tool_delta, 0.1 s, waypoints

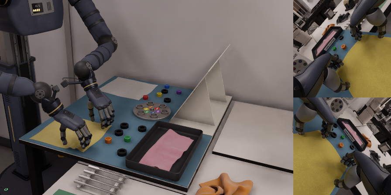R -247 649 1027, -2 100 -3, 100 2 -4, 57, tips 15 10 125, 21 83 125, 4 83 125, -12 83 121, -28 86 109. L -184 649 1181, 0 100 3, -71 -2 70, 57, tips 15 -10 124, 21 -82 126, 4 -83 125, -12 -84 122, -28 -85 110. Base. Camera 670, 1 41 91, 100 -2 0

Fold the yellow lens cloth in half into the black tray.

R501500504500501501499t500500499i500500500m500500500r500500500l500500500 L500500505501501498499t500500500i500500500m500500500r500500500l500500500 B500500500
